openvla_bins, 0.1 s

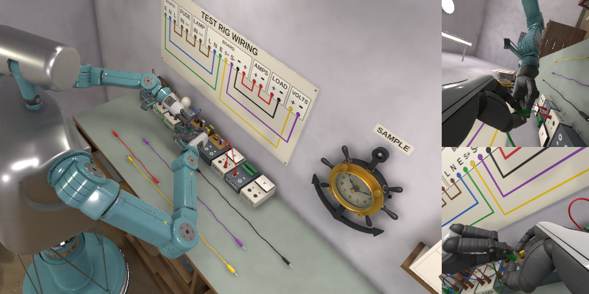R -120 -67 1364, -46 -46 76, 89 -25 39, 13, tips 18 27 107, 17 67 108, 7 44 71. L -122 -84 1348, 58 65 49, -45 -25 86, 1, tips 15 -34 124, 16 -55 125, 7 -45 63. Base. Camera 1136, 13 -67 -73

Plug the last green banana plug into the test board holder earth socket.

128 128 128 128 128 128 35 127 128 128 128 128 128 128 128 128 128 128 128 128 128 128 0 128 128 128 128 128 128 128 128 128 128 128 128
